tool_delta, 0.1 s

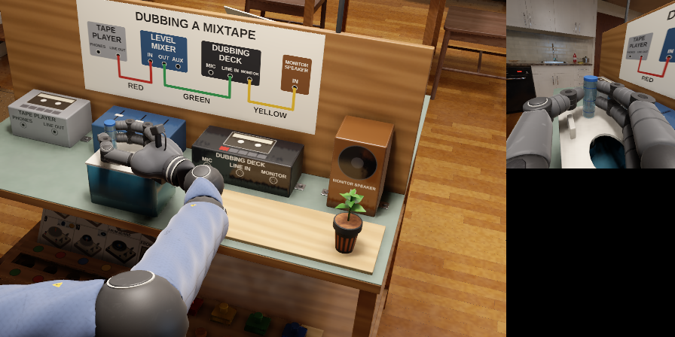R -265 691 1208, -76 -1 65, 65 2 76, 17, tips 0 -22 176, 15 18 177, -15 18 177. Base. Camera 841, 2 53 85, 100 -4 0

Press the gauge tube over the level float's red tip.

R491500499500500501485t500519492i500486495m500486494 B500500500
